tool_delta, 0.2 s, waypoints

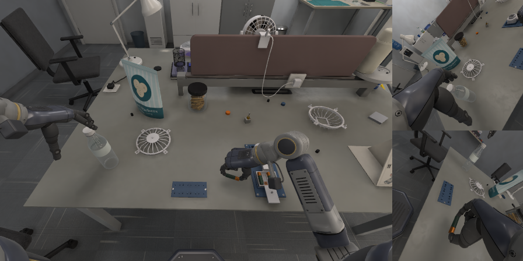R 131 553 281, 0 100 0, -95 0 30, 29, tips 15 17 124, 15 76 125, 6 45 63, -10 43 56, -22 42 51. L -337 371 297, 0 100 0, -42 0 -91, 96, tips 15 12 123, 21 -106 124, 4 -106 125, -13 -107 122, -28 -104 102. Base. Head 0 48. Camera 625, 0 75 67, 100 0 0

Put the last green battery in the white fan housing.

R483472501500500532486t501513498i501487498m500499500r500500500l500500500 L499500500501500499500 B500500500 E499502
